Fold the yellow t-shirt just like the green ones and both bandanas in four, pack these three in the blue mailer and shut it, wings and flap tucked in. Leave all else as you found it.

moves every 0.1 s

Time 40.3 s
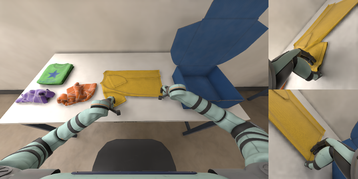C555 R554638340500600500499500600031t512518605i518562605m503562605e613596270 L468638318500600500501500400032t513483604i518438606m503439605e406612257 E500548

Lm500499500
hold
R499501499t500506500i500496500m500496500 Lt500496500i500505500m500504500
Ri500495500m500495500 Lt500495500i500506500
Rt500506500i500495500 Lm500504500
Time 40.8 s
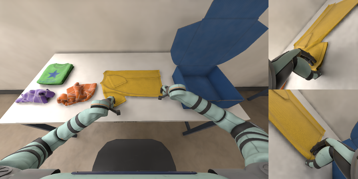C555 R554638340500600501499499600023t512522605i518559605m503558605e612596270 L468638318500600500501500400025t513479604i518441606m503442605e406612257 E500548

Rt500505500i500495500m500495500 Lt500496500i500506500m500505500
Rt500505500i500495500m500496500 Lt500496500i500506500
Rt500505500i500495500m500496501 Lt500496500i500507499m500505500
Rt500506500i500494500m500496501 Lt500496500i500507499m500505500
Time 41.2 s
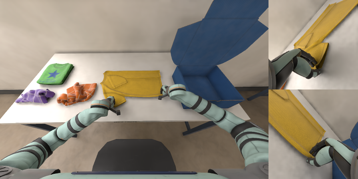C555 R554638340500600501499499600013t512528605i518554606m503554605e613596270 L468638318500600500501500400015t513475604i518447605m504447605e406612257 E500548

Rt500506500i500494500m500495500 Lt500496500i500506500m500505500
Rt500506500i500494500m500494500 Lt500496500i500505500m500504500
Rt500506500i500494500m500495500 Lt500496500i500505500m500504500
Rt500506500i500493500m500495500 Lt500496500i500506500m500505500
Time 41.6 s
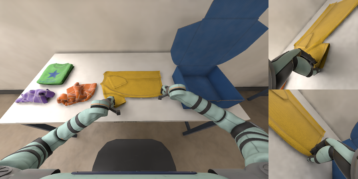C555 R554637340500600501499499600002t512533606i518548606m503548606e613596270 L468638318500600500501500400005t513470604i518453606m504453605e406612257 E500548

Rt500508499i500493499m500494500 Lt500496500i500506500
Ri500497499m500494500 Lt500495500i500507499m500505500
Rt500505498 Lt499495500i500507498m500505500
Rt501518494i499489496m500496497 Lt499494500m500505500
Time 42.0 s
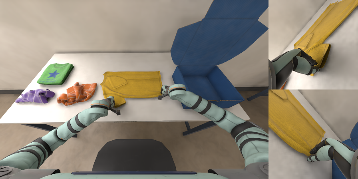C555 R554637340500600501499499600000t512533606i518546606m503545606e613596270 L468638318500600500501500400000t513469605i519458606m503458605e406612257 E500548

Rt504532487i498480492m501492495 Lt500495499i499502499m500505500
Rt506542477i497473486m501488493 Lt501486495i498509496m500504498
Rt506542476i497473485 Lt503473488i497518491m501509495
Lt506461479i496524486m501512493
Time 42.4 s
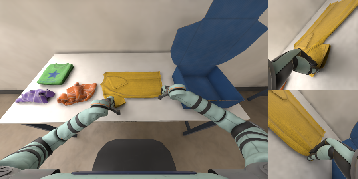C555 R554637340500600500499500600000t513535606i518545606m504545606e612596270 L468638318500600500501500400000t512468606i518459605m504459605e406612257 E500548

Lt506461477i496525485m501512493
hold
hold
L500501499
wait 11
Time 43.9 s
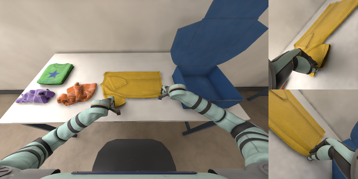C555 R554637340500600500499500600000t513535606i518545606m504545606e612596270 L468638318500600500501500400000t511466605i518460605m503459605e406612257 E500548

R500498499 L500496500
R500495500 L500490502
R500490501m500488493 L500483506
R500487501 L500479508
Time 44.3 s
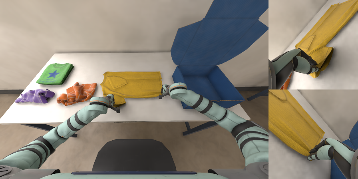C555 R554636340500600500499500600000t513535606i518545606m505545605e613595270 L468634319500600500501500400000t511466605i518460605m503459605e408612258 E500548

R499487502 L500477510
R500488503 L500478512
R500490504 L500480515e505494519
R500491504 L499481518
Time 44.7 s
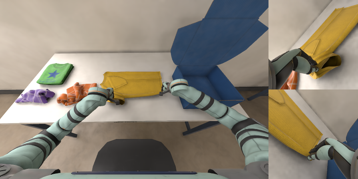C555 R554631342500600500499500600000t514535606i519545606m507545605e613593272 L468625325500600500501500400000t511466605i518460605m503459605e410611265 E500548

R500492505 L499482520
R500493505 L500484520
R499496504 L500487517
R499497503 L499491512
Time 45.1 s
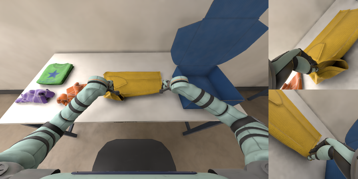C555 R554629344500600500499500600000t514535606i519545606m507545605e612592274 L468619334500600499501499400000t511466605i518460605m503459605e413608273 E500548

L499495506
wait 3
R500499499
hold
L500498500
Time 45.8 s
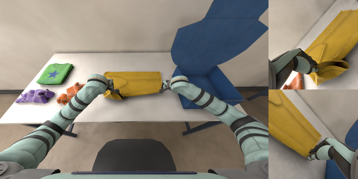C555 R554629344500600500499500600000t514535606i519545606m507545605e612592274 L468618336500600500501500400000t511466605i518460605m503459605e413607274 E500548

R500497501 L500495503
R500496504 L500492507
R500495507 L500490512
R500494508 L500488516
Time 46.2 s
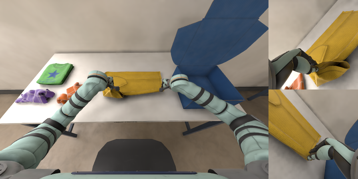C555 R554628347500600500499500600000t514535606i519545606m507545605e612592276 L468615339500600500501500400000t511466605i518460605m503459605e414605277 E500548

R500494509 L499488518
R500495509 L499490520
R499496509 L500493521
R500497509 L500495520
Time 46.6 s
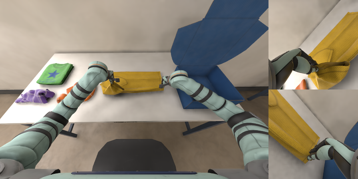C555 R554626351500600500499500600000t514535606i519545606m507545605e610591279 L468612349500600499501499400000t511466605i518460605m503459605e416601283 E500548

R500498507 L499499520
R500499507 L500503521
R499500507 L500506522
R500502506 L499509521
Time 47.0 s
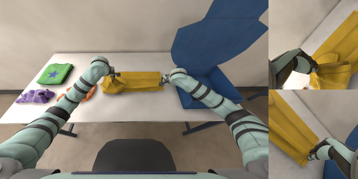C555 R554626355500600500499500600000t514535606i519545606m507545605e608590280 L467613358500600499501499400000t511466605i518460605m503459605e418598287 E500548

R500502505 L499511521
R500502505 L499511520
R499502505 L499512518
R499503505 L500513517
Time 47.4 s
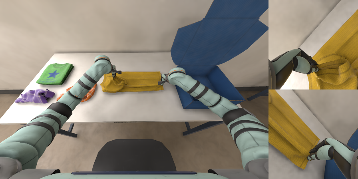C555 R554628357500600500499500600000t514535606i519545606m507545605e607591281 L467619368500600499501499400000t511466605i518460605m503459605e421596290 E500548

R500503505 L500514517
R500504505 L500515515
R500504504 L499515513
R500503503 L499514511
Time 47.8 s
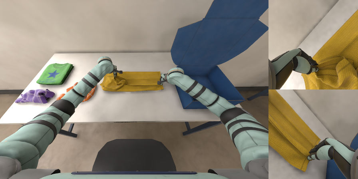C555 R554631360500600500499500600000t514535606i519545606m507545605e605591282 L467626375500600499501499400000t511466605i518460605m503459605e424595292 E500548

R500503502 L500511508
R499502502 L500508505
L500504502
L499500500
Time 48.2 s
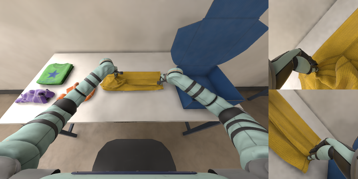C555 R554632361500600500499500600000t514535606i519545606m507545605e605592283 L467630378500600499501499400000t511466605i518460605m503459605e425594293 E500548

hold
hold
hold
R500499499
hold
hold
L500498499
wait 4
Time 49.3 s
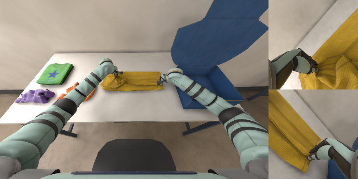C555 R554632361500600500499500600000t514535606i519545606m507545605e605592283 L467630378500600500501500400000t511466605i518460605m503459605e425594293 E500548

L500499501
R500499500 L500500504
R500500501 L500501505
R499500501 L501501505
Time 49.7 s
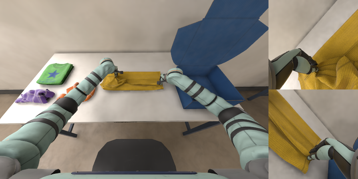C555 R554633361500600500499500600000t514535606i519545606m507545605e604592283 L467631380500600500501500400000t511466605i518460605m503459605e427594294 E500548

R499500501 L501501505
R500500501 L501500504
L500499502
hold
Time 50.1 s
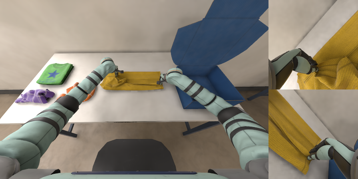C555 R554633362500600500499500600000t514535606i519545606m507545605e604592283 L468632382500600500501500400000t511466605i518460605m503459605e428592296 E500548

hold
Rt505540477
Rt504535482i497477488m497490494 Lt506469483i497520489m501508495
R500498500t501514494i498496498m497501498 L500498500t503488494i499500499m500496499
R500498501t499490499i499511499m498513500 L500498501t502511499i500485501m500482501
R499498502t500485499i500515499 L500498502t502518500i500481501m500485500
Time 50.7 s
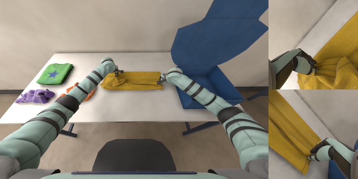C555 R554633363500600500499500600000t513536605i518549606m503549604e604592283 L468632383500600500501500400000t511465603i518456605m503453605e428592296 E500548

R499498502t500478498i500515498m501516500 L499498502t502521500i500480499m501484500
R500498502t500485499i500509499m500508500 L499497502t500512500i500489499m501492500
R500498502t500493500i500502500m500503500 L500497502t500503500i500496499
R500498502t500499501 L500497502
